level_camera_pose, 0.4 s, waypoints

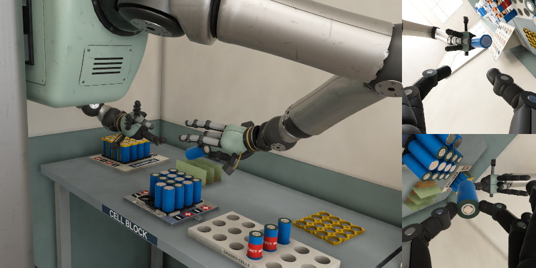R 33 302 1032, -66 38 65, -68 -67 -30, 25, tips 0 -23 144, 23 78 145, 0 19 146, -23 80 145. L -115 300 1165, 68 -2 -74, 53 71 46, 47, tips 0 33 145, 23 -100 132, 0 -31 147, -23 -102 129. Base. Camera 511, 1 25 97, 100 -5 0
R508575508434538565432433470025t500500500i500500500m500500500r500500500 L471575541568498426553571546047t500500500i500500500m500500500r500500500 B500500500

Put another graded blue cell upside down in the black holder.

R496574516430509571446429456011t500524489m500463480 L472575541568497426553571546047i500497497
